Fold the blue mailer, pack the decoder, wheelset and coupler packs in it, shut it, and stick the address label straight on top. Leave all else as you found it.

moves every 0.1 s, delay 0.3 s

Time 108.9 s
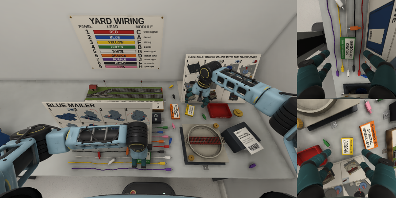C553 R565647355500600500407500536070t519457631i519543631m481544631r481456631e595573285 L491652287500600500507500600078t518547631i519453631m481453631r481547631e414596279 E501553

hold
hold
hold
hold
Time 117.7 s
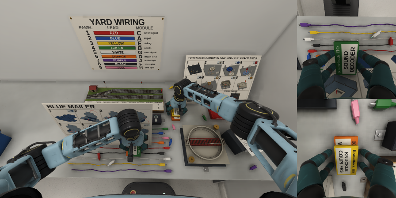C553 R541671353500600500400500501065t519459631i519540631m481540631r481460631e574584291 L484646296500600500400500503049t519532631i519467631m481467631r481533631e414605269 E501553

hold
Rt500505500i500495500m500495500r500505500
Rt500505500i500495500m500495500r500505500
Rt500505500i500495500m500495500r500505500
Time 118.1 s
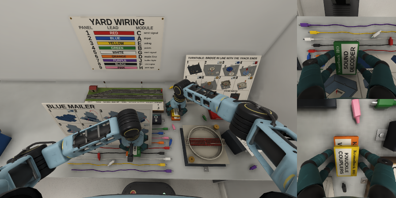C553 R541671353500600500400500501061t519461631i519538631m481538631r481461631e574585291 L484646296500600500400500503049t519532631i519467631m481467631r481533631e414605269 E501553

Rt500505500i500495500m500495500r500505500
Rt500505500i500495500m500495500r500505500
Rt500500501i500499500m500499500r500505500
Rt500502500i500496500m500496500
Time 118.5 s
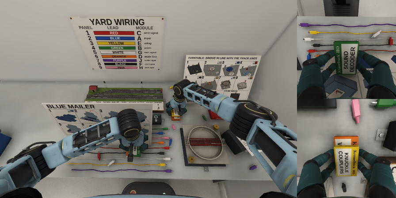C553 R541671353500600500400500501049t519467631i519533631m481533631r481467631e574585291 L484646296500600500400500503049t519532631i519467631m481467631r481533631e414605269 E501553

Rt500508499i500488498m500488498r500511498
Rt500513497i500480495m500480495r500518495
Rt500514496i500479494m500479494r500520494
Rt500513497r500520495
hold
Rm500480495
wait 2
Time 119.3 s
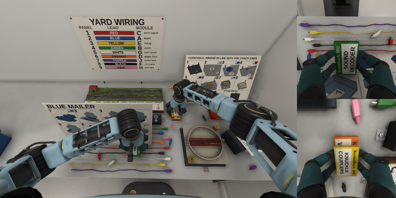C553 R541671353500600500400500501044t519470631i519530631m481530631r481470631e574585291 L484646296500600500400500503049t519532631i519467631m481467631r481533631e414605269 E501553

R500488499
R500476499
R500466499
R501464498e517484503
R501463499
R500463499
R500465493
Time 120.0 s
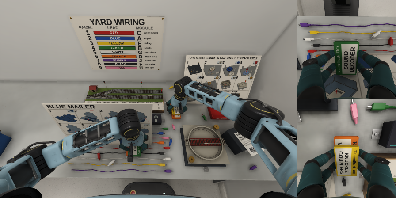C553 R541665353500600500400500501044t519470631i519530631m481530631r481470631e577582291 L484646296500600500400500503049t519532631i519467631m481467631r481533631e414605269 E501553

R501469484
R504475472
R506481462t500501500i500497500
R506487455i500500501
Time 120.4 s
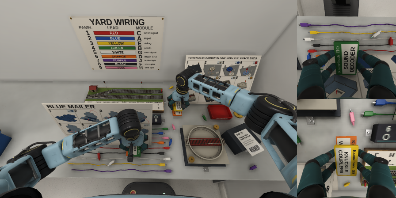C553 R541653353500600501400500501030t519476630i519522629m481530631r481470631e583577292 L484646296500600500400500503049t519532631i519467631m481467631r481533631e414605269 E501553

R506493451
R506497450499501500500e528496480
R506499450
R506500450
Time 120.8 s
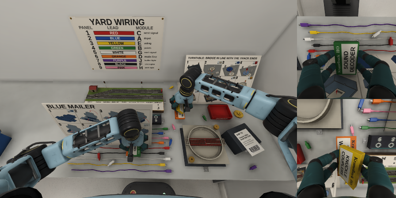C553 R542646342500600501400500501014t519481628i519511626m481530631r481470631e594575287 L484646296500600500400500503049t519532631i519467631m481467631r481533631e414605269 E501553

R506500450
R506500450
R506500450
R506500450
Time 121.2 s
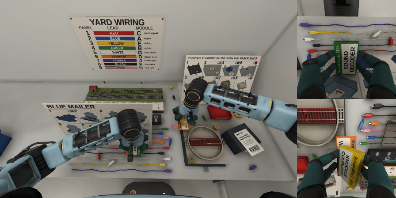C553 R544645326500600501400500502015t519481629i519512627m481530631r481470631e604574280 L484647296500600500400500503049t519532631i519467631m481467631r481533631e414605269 E501553

R505500453
R503500466
hold
hold
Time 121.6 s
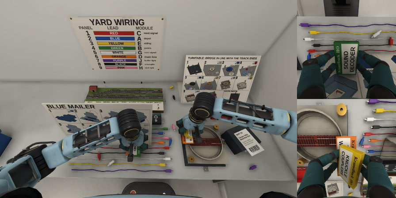C553 R546645309500600501400500502015t519481629i519512627m481530631r481470631e611573271 L484647296500600500400500503049t519532631i519467631m481467631r481533631e414605269 E501553

L499500500
hold
R500499499
hold
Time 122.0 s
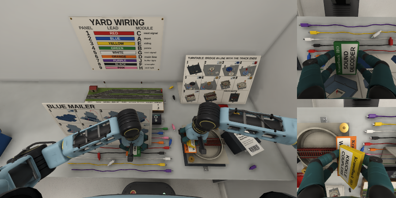C553 R547645301500600501400500502015t519481629i519512627m481530631r481470631e613573268 L484647296500600500400500503049t519532631i519467631m481467631r481533631e414605269 E501553

R498498501
R495497505
R493497511 Li500516497r500483496
R492498516
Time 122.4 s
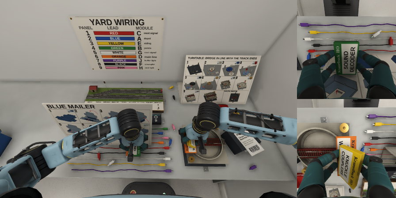C553 R547645301500600500400500502015t519481629i519512627m481530631r481470631e614572268 L484647296500600500400500503049t519532631i519467631m481467631r481533631e414605269 E501553

R490498522
R488499526
R488499528e484502520
R490499529
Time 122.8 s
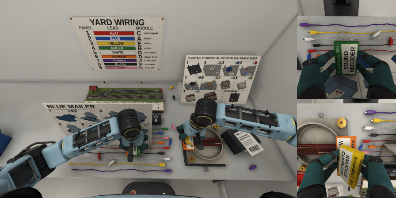C553 R545645305500600500400500502015t519481629i519512627m481530631r481470631e612573270 L484647296500600500400500503049t519532631i519467631m481467631r481532631e414605269 E501553

R492500530
R494501531
R496502534
R498502536
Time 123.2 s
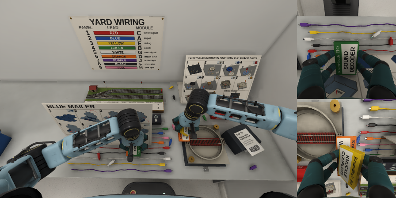C553 R541644315500600500400500502015t519481629i519512627m481530631r481470631e607574276 L484646296500600500400500503049t519532631i519467631m481467631r481532631e414605269 E501553

R499502536
R500502536
R500502536
R500502535
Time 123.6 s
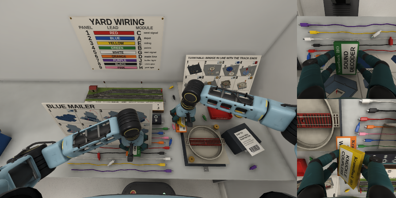C553 R540645327500600499400500502015t519481629i519512627m481530631r481470631e601575282 L484646296500600500400500503049t519532631i519467631m481467631r481532631e414605269 E501553

R500503536
R500505537
R500510533
R500515526
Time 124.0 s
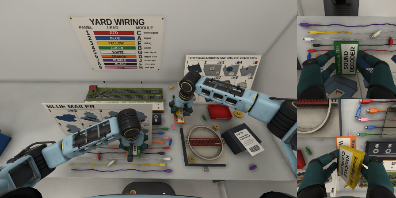C553 R541646340500600499400500502015t519481629i519512627m481530631r481470631e595575286 L484646296500600500400500503049t519532631i519467631m481467631r481532631e414605269 E501553

R500521515
R500525507
R500527502e486508502
R500527501
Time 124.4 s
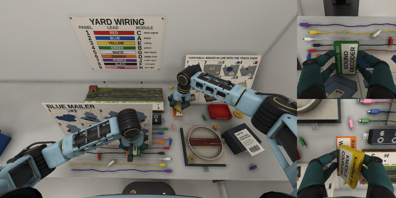C553 R541651351500600499400500502015t519481629i519512627m481530631r481470631e586576291 L484646296500600500400500503049t519532631i519467631m481467631r481532631e414605269 E501553

R500522501
R500517500
R500513499
R500513498
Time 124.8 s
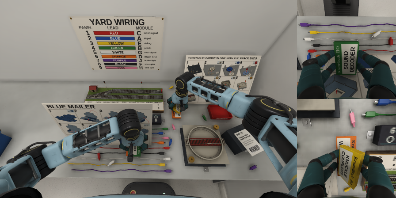C553 R541660352500600500400500502015t519481629i519512627m481530631r481470631e581580292 L484647296500600500400500503049t519532631i519467631m481467631r481532631e414605269 E501553

R500513498
R500513499
R500509499
R500506499t500503499i500497499m500478494r500521494
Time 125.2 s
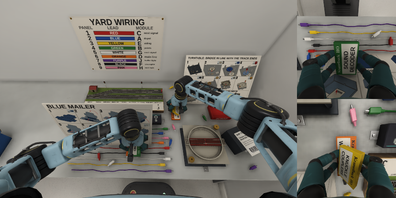C553 R541665352500600500400500502015t519481629i519512627m481530631r481470631e578582291 L484647296500600500400500503049t519532631i519467631m481467631r481532631e414605269 E501553

Rt500509498i500492498m500486496r500514496
Ri500491498
Rt500507499m500490497r500510497
Ri500493497r500511496
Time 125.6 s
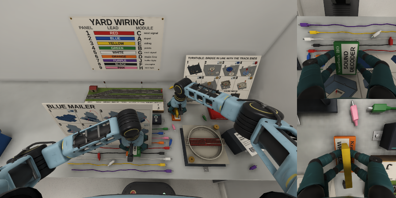C553 R541668353500600500400500502012t519483628i519510627m481512627r481487627e577583291 L484647296500600500400500503049t519532631i519467631m481467631r481532631e414605269 E501553

R499496499
R497484499500501501500i500492497
R501475499500501500500
R517476499500500494500m500490496
R532484499500500489500
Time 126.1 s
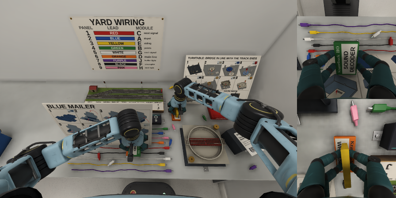C553 R541668353500600500400500502008t519485628i519509627m481511628r481488628e576583291 L484647296500600500400500503049t519532631i519467631m481467631r481532631e414605269 E501553

R541493499500500485500i500492496
R544498499500501484500
R545500500499501483500
R545501500499501482500e500494502
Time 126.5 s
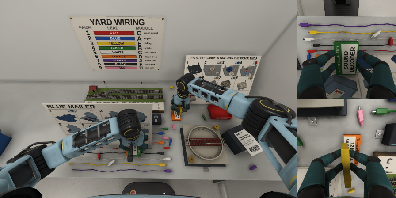C553 R547661353507600500400507502008t519485629i519509628m481511628r481488628e581580291 L484647296500600500400500503049t519532631i519467631m481467631r481532631e414605269 E501553

R540504500499500483500e495496504
R531509499500500484500
R517515499500500487500
R507520499500500488500
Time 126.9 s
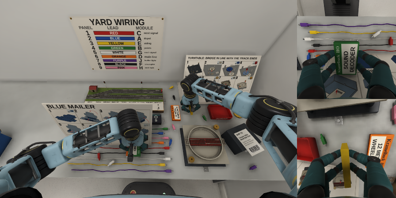C553 R563661353527596499404527503008t519485629i519509627m481511628r481488628e583579291 L484647296500600500400500503049t519532631i519467631m481467631r481532631e414605269 E501553

R500522499500500490500
R498520499500500491500
R498513498
hold
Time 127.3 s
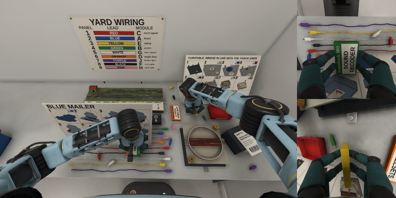C553 R570667353541591498409541503008t519485629i519509627m481511628r481488628e578580293 L484647296500600500400500503049t519532631i519467631m481467631r481532631e414605269 E501553

hold
hold
R499498499501499504500
R498497499501500509500t500504499i500495498m500493497r500508497
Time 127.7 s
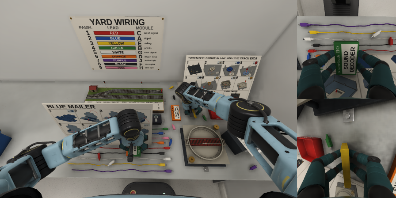C553 R570671353547588498412547503008t519485629i519509627m481511628r481488628e571583293 L484647296500600500400500503049t519532631i519467631m481467631r481532631e414605269 E501553

R497496499501500513500t500501500i500498499m500498499r500503499
R497496499500500514500t500499500i500501500m500501500r500499500
R497495499500500514500t500497500i500503500m500503500r500497500
R497494499500500514500t500500499i500501500m500501500r500499500
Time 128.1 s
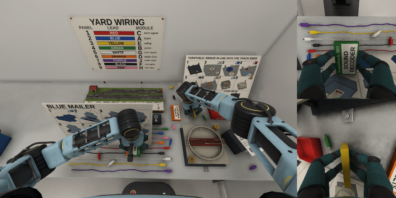C553 R569671353542591499409542503008t519485629i519509627m481511628r481488628e573583293 L484647296500600500400500503049t519532631i519467631m481467631r481532631e414605269 E501553

R496497499500500514500t500498500i500502500m500502500r500498500
R496500499500500514500t500494501i500508501m500507501r500494501
R496501499501500513500t500480502i500523503m500521503r500480502
R497501499501500513500t500493502i500512503m500510503r500491502
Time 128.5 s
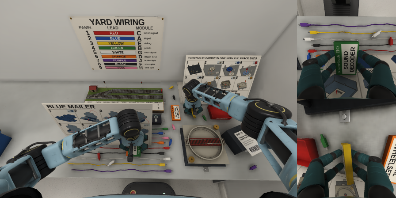C553 R567669353526597499404526503012t519483629i519512628m481514628r481485628e580582291 L484647296500600500400500503049t519532631i519467631m481467631r481532631e414605269 E501553

R496505499501500515500t500486501i500519502m500517502r500483502
R496507498500500516500t500484501i500519501m500518501r500481501
R497491499t500485500i500517500m500517500
R498472499500500504500t500491500i500513500m500514500
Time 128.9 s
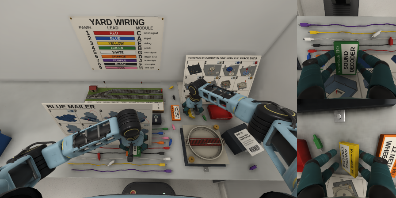C553 R566670353511599500401511503040t519471631i519527631m481527631r481473630e585582289 L484647296500600500400500503049t519532631i519467631m481467631r481532631e414605269 E501553

R499460499i500506499m500507499e519481500
R494460498t500499500i500502500m500502500
R475467498
R454473498i500499500m500499500r500501500
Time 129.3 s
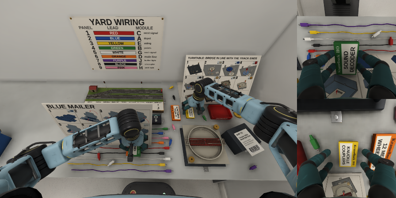C553 R564666353499600500400499503074t519455631i519545631m481545631r481455631e589582287 L484647296500600500400500503049t519532631i519467631m481467631r481532631e414605269 E501553

R439478498t500503500i500493500m500494500r500506500
R437482497t500499500i500499500m500500499r500500499
R455488497t500500499m500500499r500499500
R476494498t500499500m500502500
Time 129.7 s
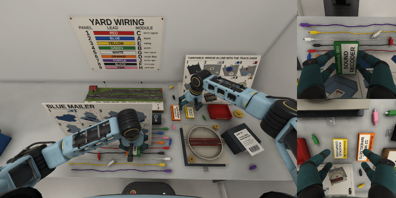C553 R555655353500600500400500503075t519454631i519546631m481546631r481455631e591577288 L484646296500600500400500503049t519532631i519467631m481467631r481532631e414605269 E501553

hold
hold
hold
hold
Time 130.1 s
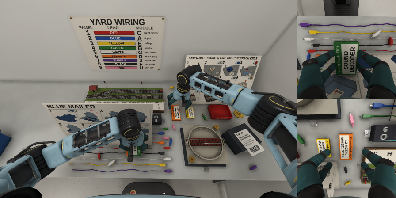C553 R541651352500600500400500503074t519455631i519544631m481545631r481455631e585577292 L484647296500600500400500503049t519532631i519467631m481467631r481532631e414605269 E501553

R501520498
R502540497i500499500m500499500r500501500
R502547497t500504500i500493500m500493500r500506500
R501540497i500497500m500497500r500503500
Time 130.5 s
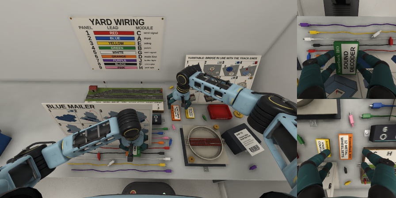C553 R541652353500600500400500503074t519454631i519545631m481546631r481455631e584577292 L484647296500600500400500503049t519532631i519467631m481467631r481532631e414605269 E501553

R501531498i500495500m500495500r500505500
R500524498t500501500i500501500m500501500r500500499
R500515499m500501500r500499500
Rm500501500r500499500
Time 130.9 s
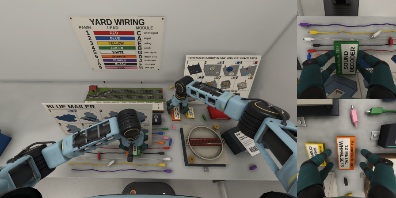C553 R541666352500600499400500503067t519458631i519541631m481542631r481458631e579582291 L484646296500600500400500503049t519532631i519467631m481467631r481532631e414605269 E501553

R500502499
Rt500504500i500495500m500495500r500505500
hold
Rt500505500m500495500r500505500
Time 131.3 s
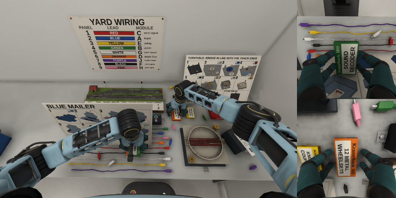C553 R542671352500600500400500503067t519458631i519541631m481542631r481458631e576585291 L484646296500600500400500503049t519532631i519467631m481467631r481532631e414605269 E501553

Rt500505500i500495500m500495500r500505500
Rt500505500i500495500m500495500r500505500
Rt500505500i500495500m500495500r500505500
Rt500505500i500495500m500495500r500505500
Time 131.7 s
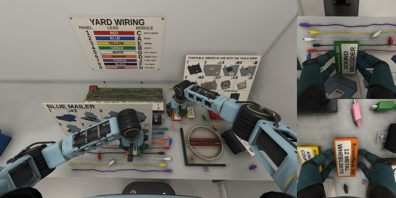C553 R542671352500600500400500503060t519461631i519538631m481538631r481463631e576585291 L484647296500600500400500503049t519532631i519467631m481467631r481532631e414605269 E501553

Rt500505500i500495500m500495500r500505500
Rt500505500i500495500m500495500r500505500
Rt500505500i500495500m500499500r500501500
Rt500501500i500498500m500498500r500502500
